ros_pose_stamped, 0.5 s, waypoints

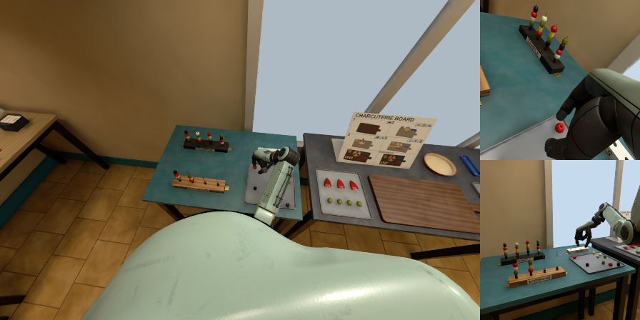R 524 -278 133, -2 14 -99, 99 13 0, 19, tips 19 30 148, 20 83 150, 8 52 90, -13 48 79. Base. Camera 97 -24 927, 53 -19 -83, -34 -94 0
pose: {position: {x: 0.5241, y: -0.2785, z: 0.1332}, orientation: {x: -0.657, y: -0.750, z: -0.049, w: 0.054}}
gripper: {position: 0.0192}
thumb: {thumb_x: 0.0192, thumb_y: 0.0295, thumb_z: 0.1484}
index: {index_x: 0.0202, index_y: 0.0833, index_z: 0.1504}
middle: {middle_x: 0.0080, middle_y: 0.0524, middle_z: 0.0896}
ring: {ring_x: -0.0132, ring_y: 0.0482, ring_z: 0.0793}
base: {forward: 0.0000, left: 0.0000, turn_left: 0.000}

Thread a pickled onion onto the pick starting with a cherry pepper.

pose: {position: {x: 0.4755, y: -0.4138, z: 0.0712}, orientation: {x: -0.726, y: -0.684, z: -0.050, w: 0.049}}
gripper: {position: 0.0188}
thumb: {thumb_x: 0.0193, thumb_y: 0.0293, thumb_z: 0.1484}
index: {index_x: 0.0200, index_y: 0.0829, index_z: 0.1503}
middle: {middle_x: 0.0078, middle_y: 0.0525, middle_z: 0.0900}
ring: {ring_x: -0.0132, ring_y: 0.0482, ring_z: 0.0794}
base: {forward: -0.0001, left: 0.0000, turn_left: 0.000}
